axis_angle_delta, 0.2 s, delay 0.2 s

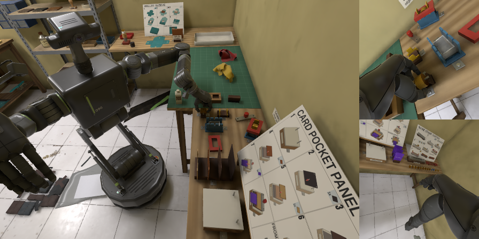R 454 -299 375, 0 0 -100, 100 0 0, 96, tips 15 -12 123, 21 106 124, 4 106 125, -13 107 122, -28 104 102. L 418 373 34, 0 0 -100, -80 -60 0, 23, tips 15 -20 124, 15 -73 125, 6 -43 75, -10 -40 66, -22 -39 60. Base. Camera 854 -226 710, -51 49 -71, 73 67 -7

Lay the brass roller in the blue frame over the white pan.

right position: 0.0 0.0 0.0
left position: 0.1 0.0 -0.1; gripper: 1.6; thumb: 0.0 -0.3 0.0; index: 0.0 0.6 -0.1; middle: 0.0 0.0 -0.1; ring: 0.0 0.0 0.0; little: 0.0 0.0 0.0
base: 0.0 0.0 0.0
